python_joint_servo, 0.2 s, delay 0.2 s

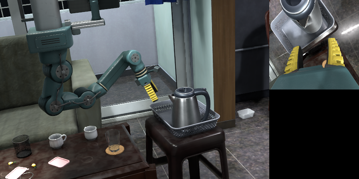R joints -23 -21 90 55 -12 -103 33, 443 73 748, 41 -4 -91, -25 -97 -6, 77. Torso joints 26. Base. Camera 89 -1492 1396, 15 92 -35, 97 -20 -10
arm.servo_j([-0.398, -0.375, 1.577, 0.968, -0.204, -1.794, 0.581])
arm.gripper.move(0.077)
torso.move(0.026)
base.move(0.000, 0.000, 0.000)

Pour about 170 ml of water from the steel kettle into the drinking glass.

arm.servo_j([-0.348, 0.058, 1.442, 0.679, -0.268, -1.742, 0.511])
arm.gripper.move(0.076)
